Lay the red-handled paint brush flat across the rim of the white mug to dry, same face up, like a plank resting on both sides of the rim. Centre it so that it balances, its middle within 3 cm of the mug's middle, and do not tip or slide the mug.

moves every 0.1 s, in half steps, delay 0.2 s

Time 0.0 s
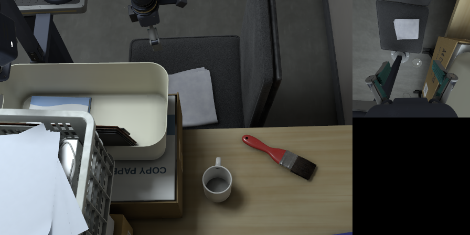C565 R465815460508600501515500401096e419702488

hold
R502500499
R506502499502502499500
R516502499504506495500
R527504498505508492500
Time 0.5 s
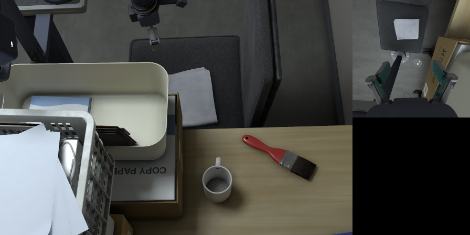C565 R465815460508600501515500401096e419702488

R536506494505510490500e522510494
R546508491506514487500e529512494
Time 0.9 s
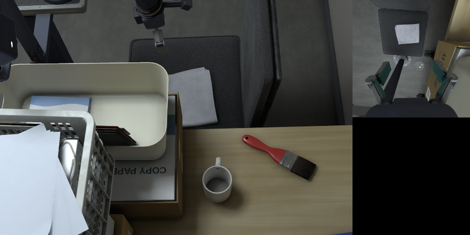C565 R471816460514599504509503400096e422704486

R570510473506522480500e539522488
R577510464505524478500e542526488
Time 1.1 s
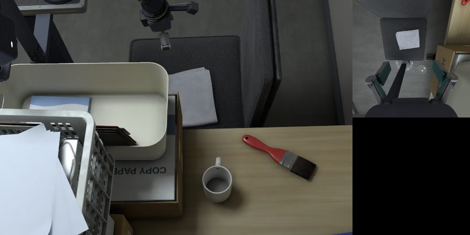C565 R479817458521598506501506400096e428707485

R580510455501526476500e546528491
R581508445497526476500e547532492
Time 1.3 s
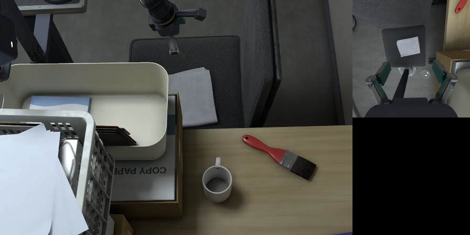C565 R487818454529595506493508401096e433710483

R582508438494528475500e548534494
R580506435491528475500e550538497
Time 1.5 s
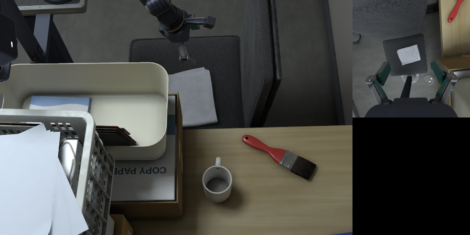C565 R494819450536593504486509401096e436711483

R575504431489528474500e548540501
R571502428487526475500e546542502
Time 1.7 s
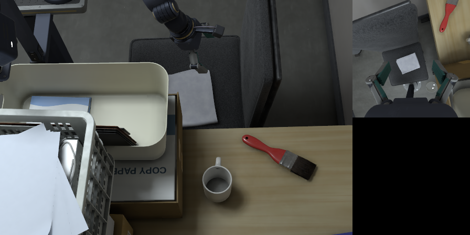C565 R505820441546589496474509404096e445718482

R566500429485526479500e544542503
R561498434483524480500e541542505
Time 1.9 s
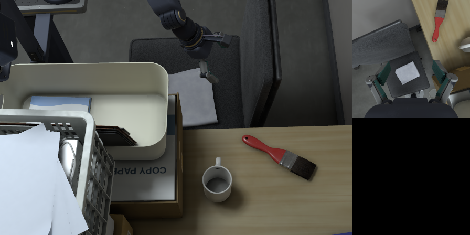C565 R511821436551585490467509406096e447720482

R554496439483522480500e539542509
R548494445484520482500e535542511
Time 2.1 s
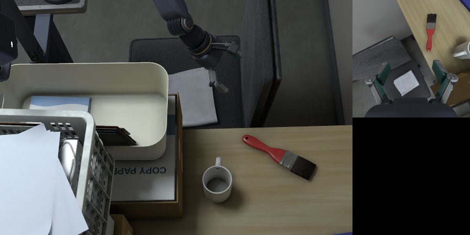C565 R519821428556580480459507409096e453725483

R543492452485518483500e532540513
R539492460486516485500
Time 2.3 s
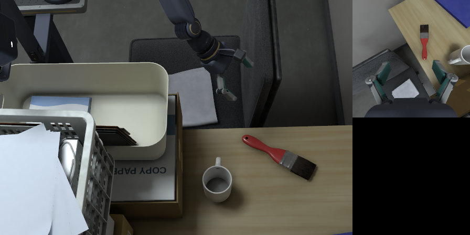C565 R525821421560575470452504413096e457730483

R534492467488512488500
R528494476489510490500
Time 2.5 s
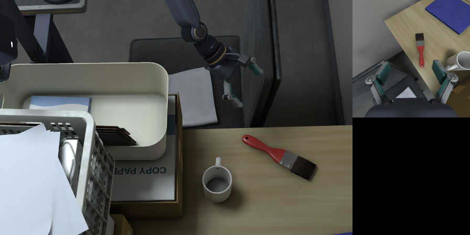C565 R529820415562569462446503416096e460734484

R522494482490508492500e517526513
R519496488493506493500e512518509
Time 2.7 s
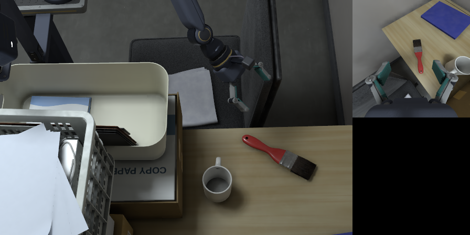C565 R533819412563565457442502419096e463738485

R511498491495504496500
hold
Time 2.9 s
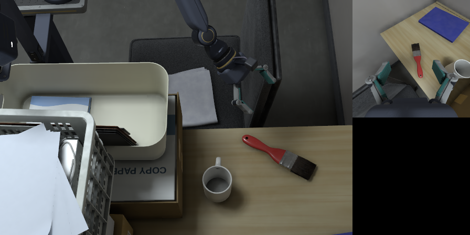C565 R536819409563560452439500421096e465742487

R502498499
hold
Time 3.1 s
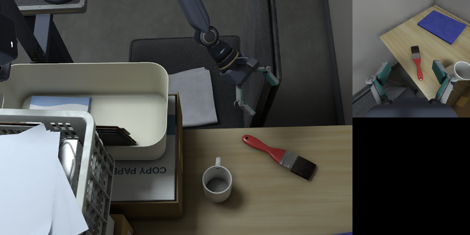C565 R537818409563559450438500421096e466742487

hold
R500516496
R499534487500498500493
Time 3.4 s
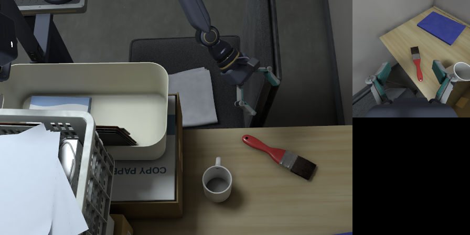C565 R537818409563559450438500421096e466742487

R499552479500494500500
R500564474501492502486
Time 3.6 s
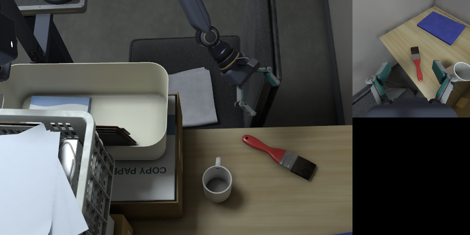C565 R537820408563559450438500421096e466744487

R499574472501492502500
R499578475501492502479
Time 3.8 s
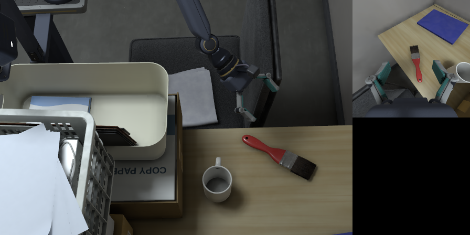C565 R537825406564559451440500420096e468748485

R500580477501492502500
R499580479503490501481
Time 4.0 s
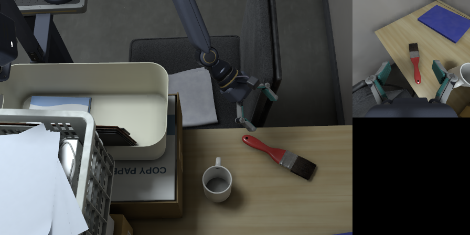C565 R537834403565560454442500418094e469755481

R497570483501492502500
R498556489501496502495
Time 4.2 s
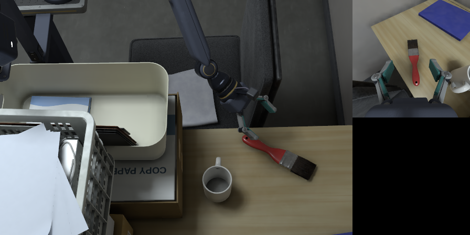C565 R537845400567561457446500416076e470766474

R500540493
R500528496
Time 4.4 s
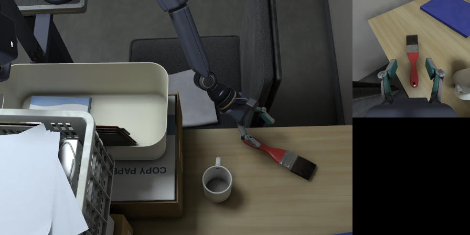C565 R537851398567561459448500415069e469770473

R499514498
hold
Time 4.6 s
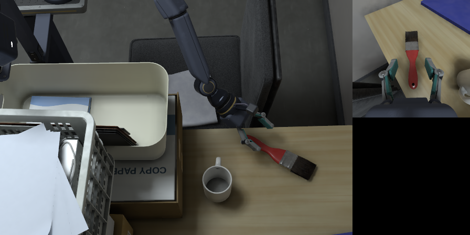C565 R537856397567562459448500414066e469775470

R500500500
hold
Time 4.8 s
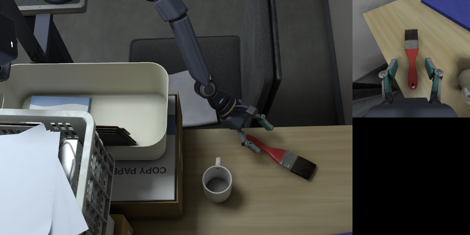C565 R537857397567562459448500415066e469775470

R500502500500500500496
R502510499
R505518497499500498487
R507528496
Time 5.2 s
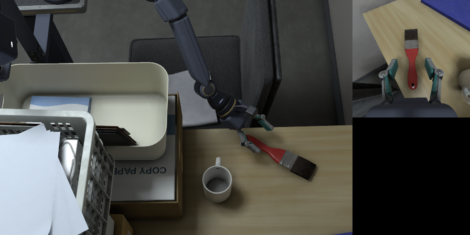C565 R537857397567562459448500415066e469775470

R505536497500500500480
R503534498
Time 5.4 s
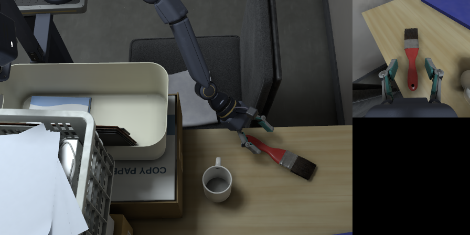C565 R537859397568561459448500415066e469778470

R502528499500500500490
R499520498
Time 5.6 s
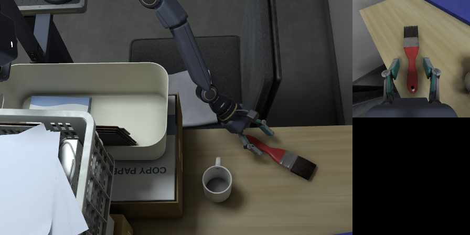C565 R538864396568561459448500414050e468783468

R500510500
R502504499
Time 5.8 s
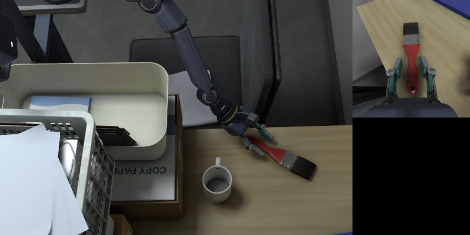C565 R538867396568561459448500415044e467785468

Re501506506
R500500500
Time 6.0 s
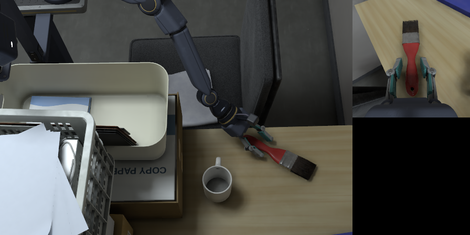C565 R538868396568561459448500415044e467786467

R499500503500498500460
R497500499500500500460
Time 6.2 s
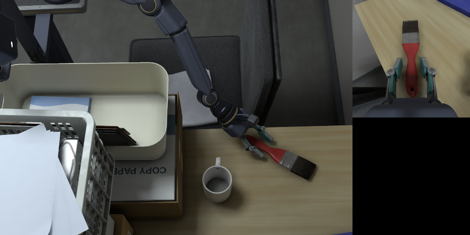C565 R538868396568561459448500415044e467787468

R499500498498500501460
hold
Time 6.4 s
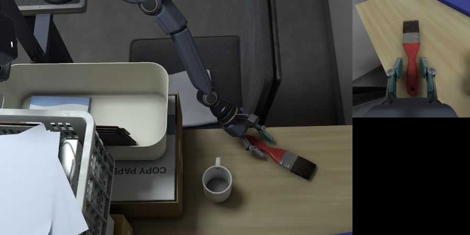C565 R538868396568561460449500414044e467787468

R500500500500500500460
hold
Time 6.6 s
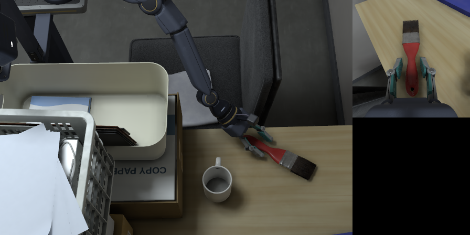C565 R538868396568561459449500414038e467787468

hold
hold
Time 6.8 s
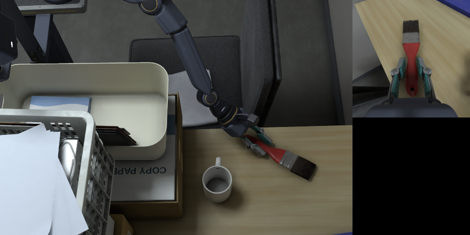C565 R538868396568561459449500414026e467787468

hold
hold
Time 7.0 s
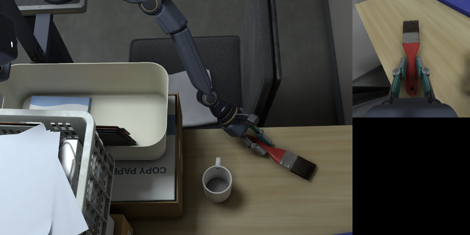C565 R538868396568561459449500414025e467787468

hold
hold
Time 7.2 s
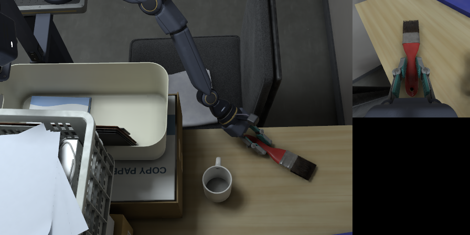C565 R538868396568561459449500414024e467787468

R500484500
R500466500
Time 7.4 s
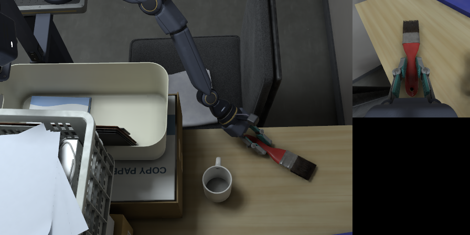C565 R538868396568561459449500414024e467787468

R500444500500506500500
R496428498500512500500
